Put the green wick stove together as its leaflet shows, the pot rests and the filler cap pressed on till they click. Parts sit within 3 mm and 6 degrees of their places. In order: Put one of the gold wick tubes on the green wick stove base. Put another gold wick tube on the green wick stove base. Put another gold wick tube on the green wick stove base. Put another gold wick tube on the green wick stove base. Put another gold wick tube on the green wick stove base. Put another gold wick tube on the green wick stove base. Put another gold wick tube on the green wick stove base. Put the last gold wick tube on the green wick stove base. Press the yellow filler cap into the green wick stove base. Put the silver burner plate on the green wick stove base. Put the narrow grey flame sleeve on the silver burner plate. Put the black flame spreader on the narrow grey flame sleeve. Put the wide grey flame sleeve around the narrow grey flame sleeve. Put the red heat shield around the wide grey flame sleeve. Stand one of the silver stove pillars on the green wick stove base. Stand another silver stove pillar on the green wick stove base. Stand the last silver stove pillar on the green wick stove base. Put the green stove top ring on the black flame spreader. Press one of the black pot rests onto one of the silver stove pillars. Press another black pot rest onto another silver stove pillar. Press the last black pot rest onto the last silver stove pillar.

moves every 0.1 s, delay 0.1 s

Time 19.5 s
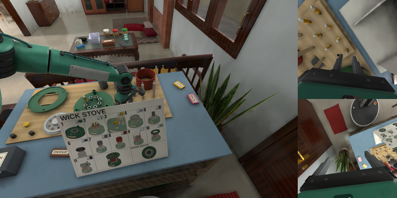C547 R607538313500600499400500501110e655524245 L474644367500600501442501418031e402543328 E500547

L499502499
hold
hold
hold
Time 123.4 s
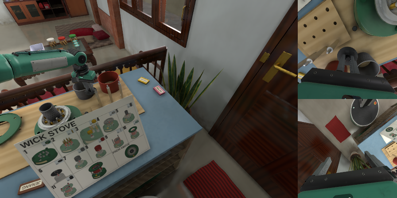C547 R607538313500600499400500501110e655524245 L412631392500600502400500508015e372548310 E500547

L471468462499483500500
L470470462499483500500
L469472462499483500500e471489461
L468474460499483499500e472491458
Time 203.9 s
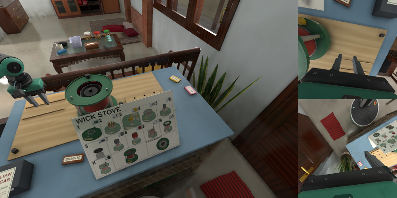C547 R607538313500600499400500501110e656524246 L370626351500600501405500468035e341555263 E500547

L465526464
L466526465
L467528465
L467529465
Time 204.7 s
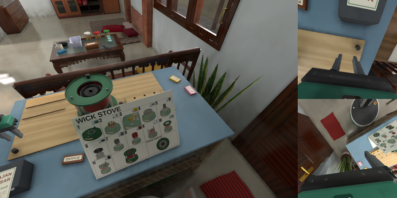C547 R607538314500600499400500501110e656524246 L341652324500600501405500468035e337560237 E500547

L486517485
L492510491
L496505495
L499502497
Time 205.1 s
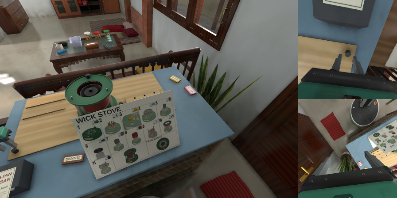C547 R607538314500600499400500501110e656524246 L337657319500600501405500468035e337560235 E500547

hold
hold
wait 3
L502498500
hold
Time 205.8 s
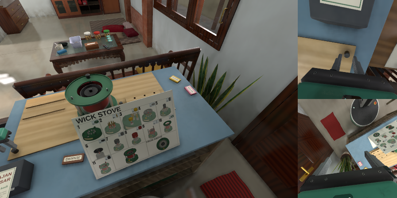C547 R607538314500600499400500501110e656524246 L337657319500600501405500468035e337560235 E500547

L501499500
hold
hold
L501504499
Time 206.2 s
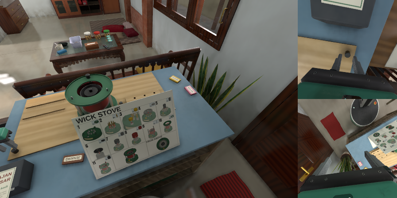C547 R607538314500600499400500501110e656524246 L337657319500600501405500468035e337560235 E500547

L501509500
L500513500
L500513500
L500510499
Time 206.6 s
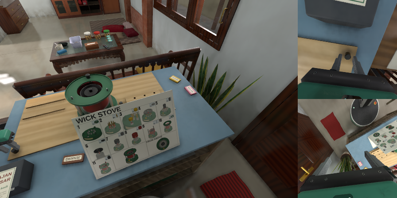C547 R607538314500600499400500501110e656524246 L337663320500600501405500467035e337560238 E500547

L500505499
L500501499
hold
L501499499500499501465
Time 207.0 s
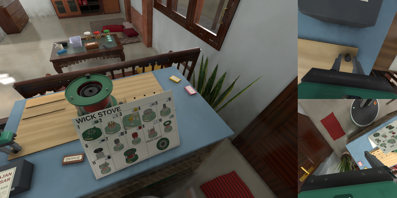C547 R607538314500600499400500501110e656524246 L337664320500600501405500467033e337560239 E500547

hold
L501499500500500500500
L500499500
L500498499
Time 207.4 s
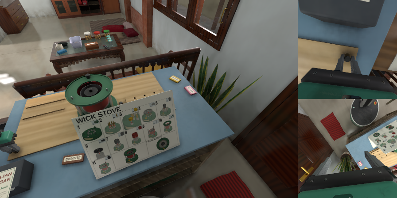C547 R607538314500600499400500501110e656524246 L337664320499600501406500467021e337560240 E500547

L501491499
L504482501
L512473506
L521466511
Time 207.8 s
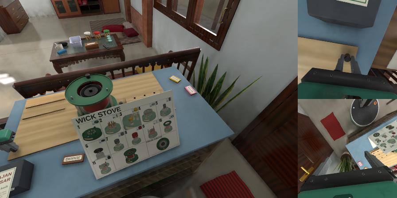C547 R607538314500600499400500501110e656524246 L339658321499600501406500467021e337560237 E500547

L529462515
L534460518
L537461520
L538463520
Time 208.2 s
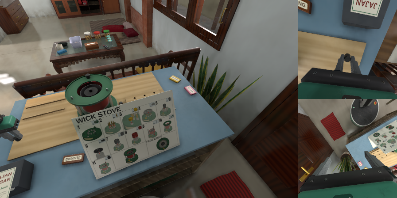C547 R607538314500600499400500501110e656524246 L353641328499600501406499467021e337559240 E500547

L539464521
L540465521
Re499499501 L540466522e503490530
L541467522
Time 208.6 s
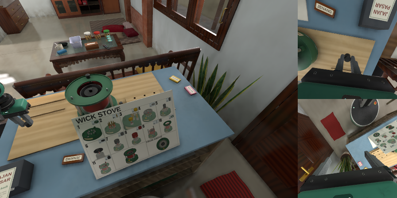C547 R607538314500600499400500501110e655524246 L370627337499600501406499467021e338557250 E500547

L542465523
L543468522
L542470522
L542470523
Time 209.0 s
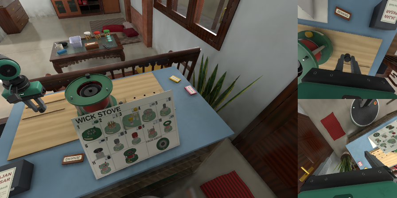C547 R607538313500600499400500501110e655524246 L388613347499600501406499467021e342552266 E500547

L543472523e516482540
L543474522
L538479520
L531486517
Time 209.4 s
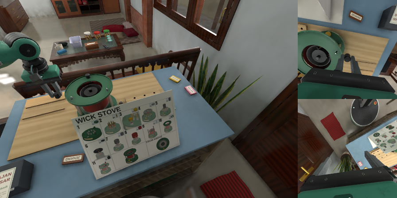C547 R607538313500600499400500501110e655524246 L407601357499600500406499467021e349545282 E500547

L521497511
L512505505
L504507501
L500506499
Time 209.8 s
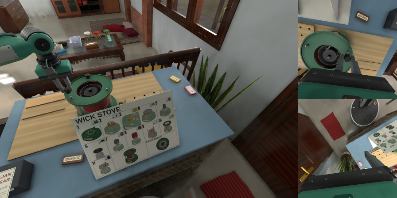C547 R607538313500600499400500501110e655524246 L412603360499600501406499467021e353544288 E500547

L499503499
hold
hold
hold
hold
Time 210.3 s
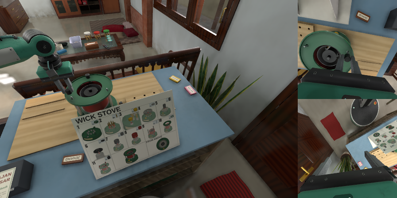C547 R607538313500600499400500501110e655524246 L412604360499600501406499467021e353545288 E500547

hold
L499499498
hold
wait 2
L499506499
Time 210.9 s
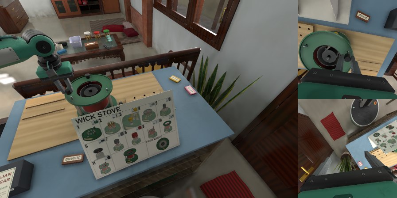C547 R607538313500600499400500501110e655524246 L412604360499600501406499467021e353545288 E500547

L498512499
L498513498
L499510498
L500508498
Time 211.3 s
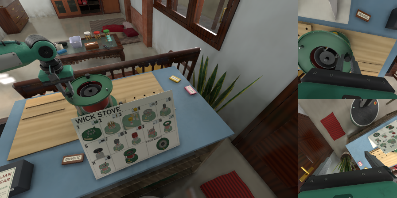C547 R607538313500600499400500501110e655524246 L411609360499600501406499467021e352547287 E500547

L500508499e501501502
L500510499e501500502
L500511499
L500510499
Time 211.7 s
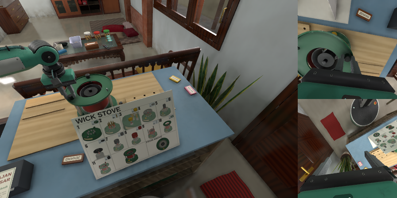C547 R607538313500600499400500501110e655524246 L411613360499600501406499467021e352547288 E500547

L499511498500500499500
L499511499
hold
hold
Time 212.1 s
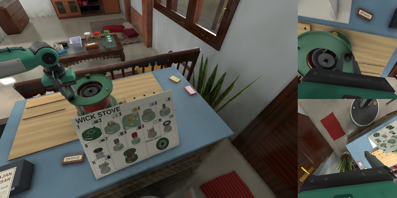C547 R607538314500600499400500501110e655524247 L411613361500600502406500467021e352548289 E500547

L498511498
hold
L498507497
L498500498
L498496498
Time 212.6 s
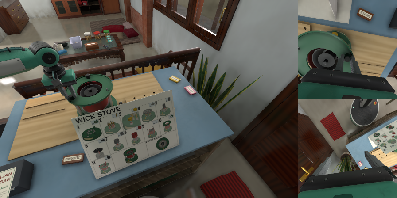C547 R607538314500600499400500501110e655524246 L411613360500600502406500467021e352548288 E500547

L499495498
L499495497500500501500
hold
L500498498
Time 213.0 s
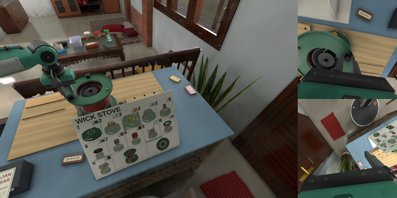C547 R607538313500600499400500501110e655524246 L411612360500600502406501467021e352548287 E500547

hold
L499500499
L499502499500500500510
L500501498500500500509
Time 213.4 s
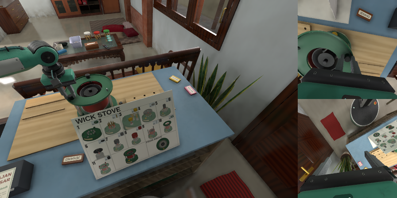C547 R607538313500600499400500501110e655524246 L411613360500600501406501467021e352548287 E500547

hold
L500499499
hold
L500493499
L500484499
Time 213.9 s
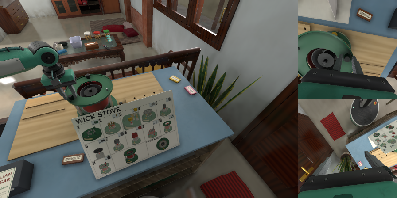C547 R607538313500600499400500501110e655524246 L411612360500600501406500467030e352548287 E500547

L503480502501494502500
L508481506502487504500
L513484511502484505500e514488519
L516489513502483505505e517488522
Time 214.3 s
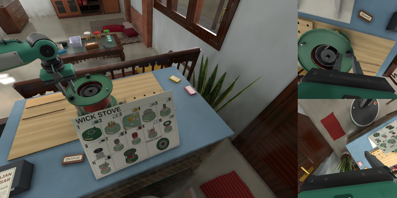C547 R607538313500600499400500501110e656524246 L414605362496600503410498456030e355544291 E500547

L518493514503483505500e519488523
L518495513503483505500
L518496513503483505500
L518497514503483505500
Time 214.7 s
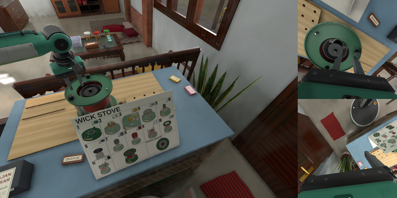C547 R607538313500600499400500501110e655524246 L421602368487599504425493434035e363540301 E500547

L518498514503483505500
L518499513502483505500
L518499513502483505500
L519500513503483505500
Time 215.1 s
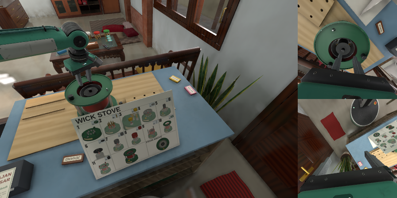C547 R607538313500600499400500501110e655524246 L430602375478597503448491415035e374538310 E500547

L519501513503483505500
L518501513503483505500e531495521
L518501513503483506500
L518501513503483505500
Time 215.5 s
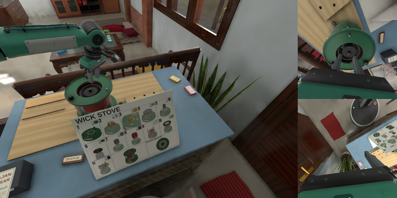C547 R607538313500600499400500501110e655524245 L438602380471596501469491405035e387536319 E500547

L518503512503483505500
L517504512503484505500
L517505512503484505500
L517506512503483505500
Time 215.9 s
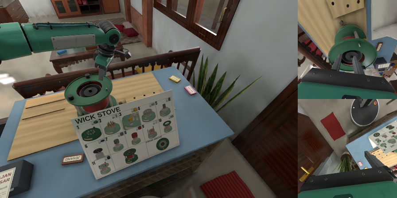C547 R607538313500600499400500501110e655524245 L446604386464593496495494400035e400538326 E500547

L517507512503483505500
L516510511503483505500
L513513509503484505500e533512512
L510517506503485505500e529512509
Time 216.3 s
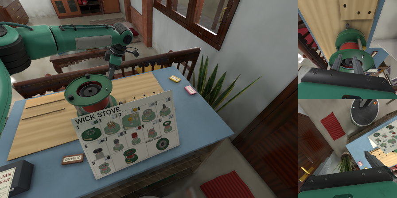C547 R607538313500600499400500501110e655524245 L453608391458590489521498402035e414542331 E500547

L506523503502490503500e521515507
L501529500501496501500
L498532499
L498533499
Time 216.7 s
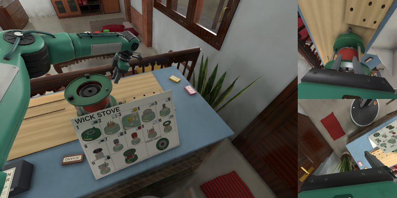C547 R607538313500600499400500501110e655524245 L456619393456589486533501406035e418549333 E500547

L499534499
L499535498
L499535499e509520502
L499534498e510519502
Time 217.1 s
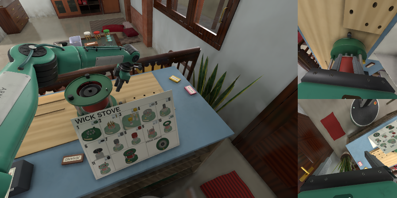C547 R607538313500600499400500501110e655524245 L456634393456589486533501406035e421557334 E500547

L500534498e510521501
L499534499e511523501
L499529499
L499524499
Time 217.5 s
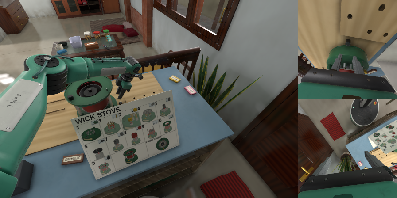C547 R607538313500600499400500501110e655524245 L456649393456589486533501406035e424566334 E500547

L499516499
L499508499
L499502499
hold
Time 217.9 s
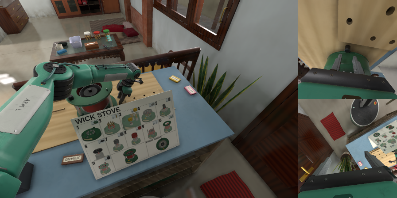C547 R607538313500600499400500501110e655524245 L456655393457589486533501405035e425569334 E500547

hold
L499505500
L499510501
L499514501
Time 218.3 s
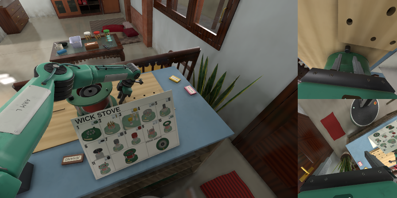C547 R607538313500600499400500501110e655524245 L456657393457589486533501405035e426571334 E500547

L499514500
L499512499
L499506499
hold
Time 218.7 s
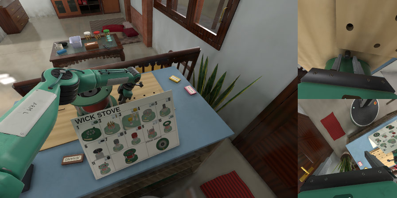C547 R607538313500600499400500501110e655524245 L456663394457589486533501406035e428575333 E500547

hold
L499499499500500500465
hold
hold
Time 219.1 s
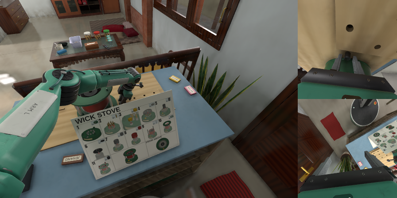C547 R607538313500600499400500501110e655524245 L456663394456589486533501405021e428575333 E500547

hold
L499498499
L499492499
L499483499
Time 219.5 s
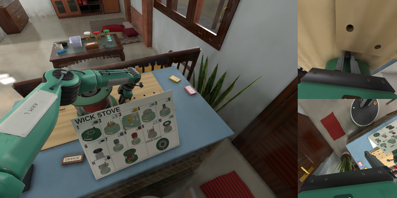C547 R607538313500600499400500501110e655524245 L456662394456589486533501405020e428574333 E500547

L499471499e495481502
L499461499e492474501
L499452499e491473501
L499447499e493470501
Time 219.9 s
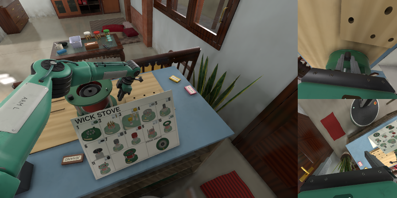C547 R607538313500600499400500501110e655524245 L456646394457589487532502405020e423564334 E500547

L499446499
L499446499
L499447499
L499450499e499474498
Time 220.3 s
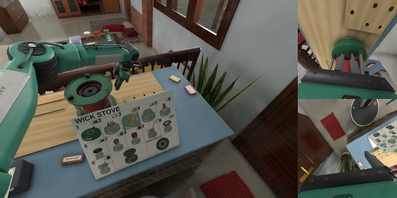C547 R607538313500600499400500501110e655523245 L456623394457589486532501405020e419550333 E500547

L499459499
L499468499500501500500
L498478498500506500500
L498483499500512500500
